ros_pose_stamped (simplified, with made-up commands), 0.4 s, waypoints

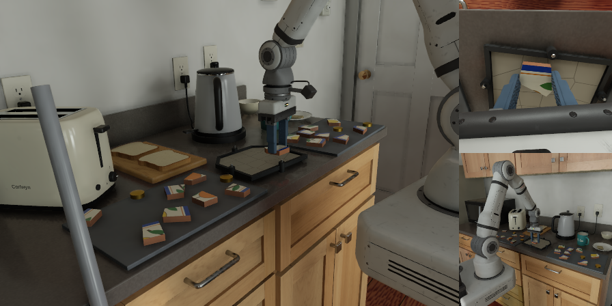R 486 52 56, 0 0 -100, -26 96 0, 45. Base. Camera -167 722 351, 75 -59 -32, -63 -78 -4
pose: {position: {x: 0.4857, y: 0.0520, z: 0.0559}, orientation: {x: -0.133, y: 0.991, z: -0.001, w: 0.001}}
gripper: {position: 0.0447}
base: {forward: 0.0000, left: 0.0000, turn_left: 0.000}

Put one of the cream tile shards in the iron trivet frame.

pose: {position: {x: 0.4860, y: 0.0498, z: 0.0531}, orientation: {x: -0.128, y: 0.992, z: 0.001, w: 0.002}}
gripper: {position: 0.0387}
base: {forward: 0.0002, left: 0.0000, turn_left: 0.000}
